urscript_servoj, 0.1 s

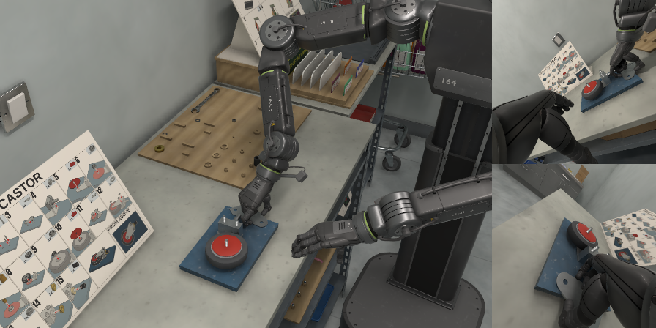R joints 57 70 -99 100 21 -39 86, 477 -383 14, 0 0 -100, 97 -24 0, 23, tips 13 15 91, 14 63 91, 5 37 57, -8 34 51, -18 33 46. L joints 74 1 -101 55 102 -19 -23, 588 -168 117, 12 -27 -96, -41 87 -29, 81, tips 13 10 103, 18 -89 104, 3 -90 105, -11 -90 102, -24 -88 86. Torso joints 837. Base. Camera 1316 101 938, -68 -41 -61, -52 85 0
servoj([0.9972, 1.2222, -1.7202, 1.7402, 0.3660, -0.6844, 1.4959]) # right
rq_move(183) # right
set_thumb([0.013, 0.015, 0.091]) # right
set_index([0.014, 0.063, 0.091]) # right
set_middle([0.005, 0.037, 0.057]) # right
set_ring([-0.008, 0.034, 0.051]) # right
set_little([-0.018, 0.033, 0.046]) # right
servoj([1.2850, 0.0125, -1.7683, 0.9628, 1.7857, -0.3237, -0.4061]) # left
rq_move(0) # left
set_thumb([0.013, 0.010, 0.103]) # left
set_index([0.018, -0.089, 0.104]) # left
set_middle([0.003, -0.090, 0.105]) # left
set_ring([-0.011, -0.090, 0.102]) # left
set_little([-0.024, -0.088, 0.086]) # left
set_torso([0.837])
set_base([0.000, 0.000, 0.0000])

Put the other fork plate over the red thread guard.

servoj([0.9971, 1.2222, -1.7207, 1.7406, 0.3670, -0.6848, 1.4955]) # right
rq_move(230) # right
set_thumb([0.014, 0.023, 0.089]) # right
set_index([0.015, 0.054, 0.089]) # right
set_middle([0.005, 0.037, 0.055]) # right
set_ring([-0.008, 0.034, 0.049]) # right
set_little([-0.018, 0.034, 0.044]) # right
servoj([1.2844, 0.0118, -1.7672, 0.9614, 1.7866, -0.3246, -0.4077]) # left
set_base([0.000, 0.000, 0.0001])
